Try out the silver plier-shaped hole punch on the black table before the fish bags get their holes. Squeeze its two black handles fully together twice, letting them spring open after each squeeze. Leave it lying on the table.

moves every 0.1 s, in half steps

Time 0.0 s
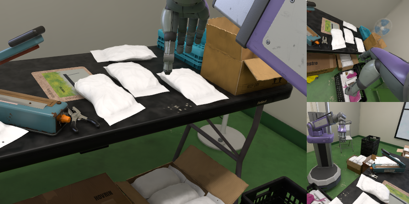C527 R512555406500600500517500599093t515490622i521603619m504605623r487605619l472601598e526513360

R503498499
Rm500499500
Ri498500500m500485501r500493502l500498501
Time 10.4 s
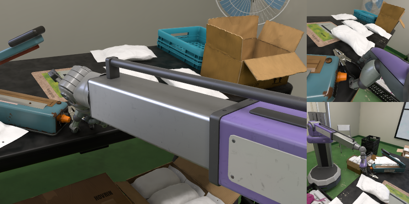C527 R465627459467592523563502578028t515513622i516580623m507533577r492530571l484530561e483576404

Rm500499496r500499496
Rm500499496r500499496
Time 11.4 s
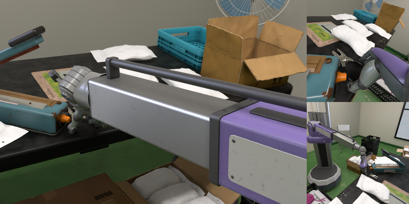C527 R465627459467592524563502578044t516503622i514591622m507533576r492529570l484531559e483576404

Rt498496499i501501500m500502507r500501503l499501505
Rt498495499i501504499m500502508l499500505
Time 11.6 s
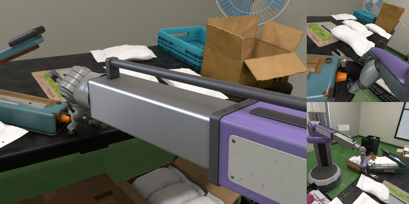C527 R465627459467592524563502578047t515501622i515592622m507534581r492530572l483531562e483577404

Rt498495500i501505499m499502507r500501503l500500506
Ri501504499r499501503l500500505
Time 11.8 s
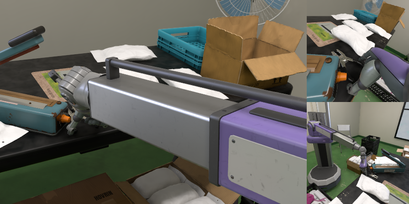C527 R465627459467592523563502578052t515498621i515595621m506535585r492530574l483531565e483577404

R503496499m500501502r499501503l500500504
R507484494i499500500m500501501r499501503
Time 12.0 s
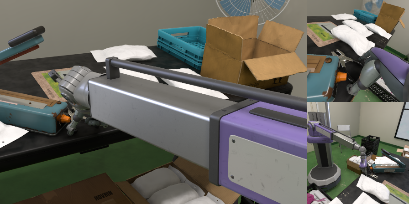C527 R465627459467592523563502578054t514497622i516596621m506536586r491531576l482531567e483576404

R513470488i500499500r500500502l500501502
R519454484t501501500l500501502
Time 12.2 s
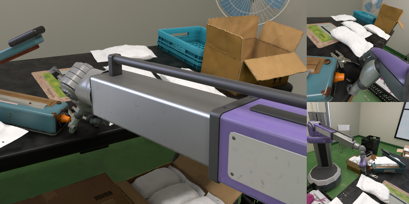C527 R466623457468592523562502578054t514497622i515595621m506536586r491531578l482531568e484574403

R522442483
R519426484i500501500l500501502
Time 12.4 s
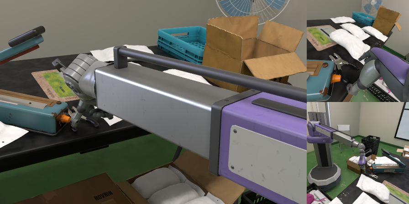C527 R468619456467592524562502578053t514498622i516595621m506536586r491531578l482531569e486570401

R516416487t501501500
R512410492
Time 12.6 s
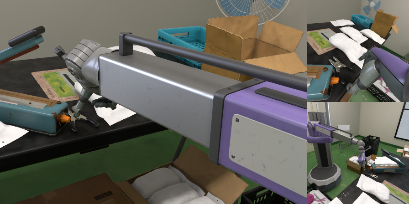C527 R469611455467592524562502578053t515498622i516596621m506536586r491531578l482532570e488563400

R509414495
R506432496
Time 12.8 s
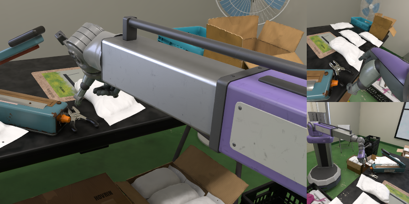C527 R470600454467592523562502578052t515499622i515596621m506536586r491531578l482532570e488555399

R503454497
R503476499
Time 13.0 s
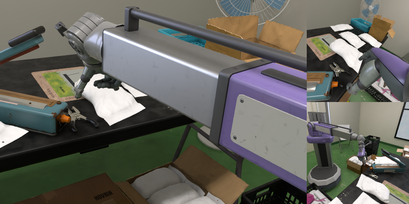C527 R471597454467592523562502578052t515499622i515596621m506536586r491531578l482532570e489551399

hold
hold
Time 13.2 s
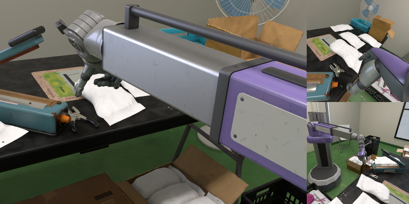C527 R471596454467592523562502578052t515499622i515596621m506536586r491531578l482532570e489550399

hold
R501498498
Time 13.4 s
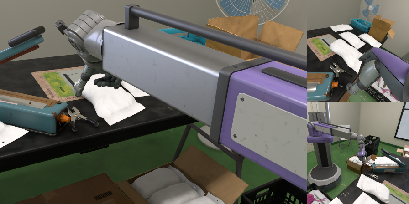C527 R471596454467592523562502578052t515499622i515596621m506536586r491531578l482532570e489550399

hold
hold
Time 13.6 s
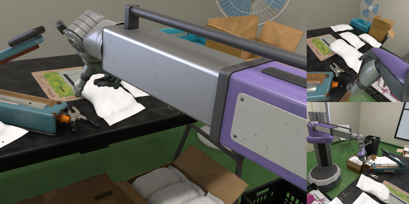C527 R470596454467592524562502578052t515499622i515596621m506536586r491531578l482532570e489550399

hold
hold
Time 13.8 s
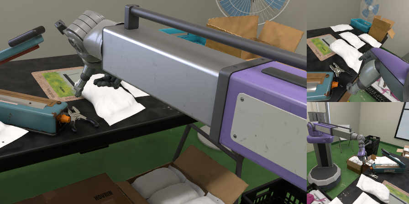C527 R470596454467592524562502578052t515499622i515596621m506536586r491531578l482532570e489550399

done
